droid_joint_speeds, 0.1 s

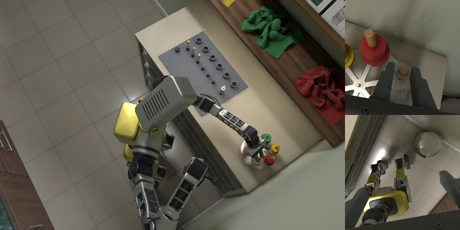R joints 141 49 -90 111 137 -112 71, 280 -189 473, 0 0 -100, 0 -100 0, 110. L joints 50 7 -35 69 -145 67 -5, 643 35 137, 54 -38 -75, -58 -81 0, 25. Torso joints 465. Base. Camera 218 -345 1666, -7 32 -95, 97 24 1

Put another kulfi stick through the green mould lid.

[0.00, -0.01, 0.00, -0.01, 0.00, 0.00, 0.00, 0.00, -0.02, 0.17, 0.05, 0.40, 0.07, 0.28, 0.11, 0.77, 0.000, 0.000, 0.000, 0.00]
